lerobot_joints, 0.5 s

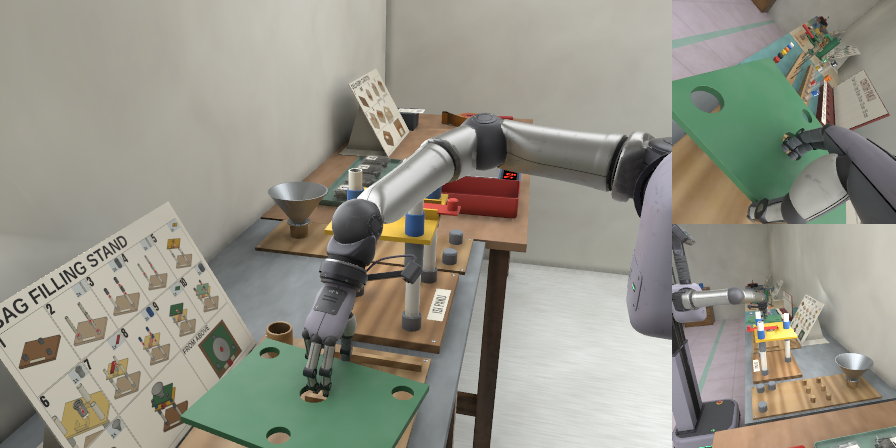R joints 95 19 75 88 -73 -42 -20, 483 124 127, 1 -1 -100, 15 99 -1, 55, tips 12 5 105, 20 73 105, 5 73 105, -8 34 49. Torso joints 767. Base. Camera 249 782 617, 30 -88 -37, -95 -32 -1
{"j1.pos": 94.8, "j2.pos": 19.3, "j3.pos": 75.3, "j4.pos": 88.0, "j5.pos": -73.2, "j6.pos": -41.8, "j7.pos": -20.1, "grip.pos": 68, "thumb_x.pos": 12.4, "thumb_y.pos": 5.5, "thumb_z.pos": 104.9, "index_x.pos": 20.1, "index_y.pos": 73.1, "index_z.pos": 105.3, "middle_x.pos": 4.9, "middle_y.pos": 73.2, "middle_z.pos": 105.2, "ring_x.pos": -8.3, "ring_y.pos": 33.9, "ring_z.pos": 49.0, "t1.pos": 767.2, "forward.pos": 0.0, "left.pos": 0.0, "turn_left.pos": 0.0}

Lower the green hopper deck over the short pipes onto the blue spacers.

{"j1.pos": 114.3, "j2.pos": 38.6, "j3.pos": 71.2, "j4.pos": 108.4, "j5.pos": -79.1, "j6.pos": -44.9, "j7.pos": 9.4, "grip.pos": 50, "thumb_x.pos": 14.8, "thumb_y.pos": 41.5, "thumb_z.pos": 96.6, "index_x.pos": 18.9, "index_y.pos": 54.2, "index_z.pos": 103.3, "middle_x.pos": 4.4, "middle_y.pos": 55.3, "middle_z.pos": 101.2, "ring_x.pos": -8.3, "ring_y.pos": 35.4, "ring_z.pos": 46.9, "t1.pos": 766.1, "forward.pos": 0.1, "left.pos": -0.2, "turn_left.pos": 0.0}
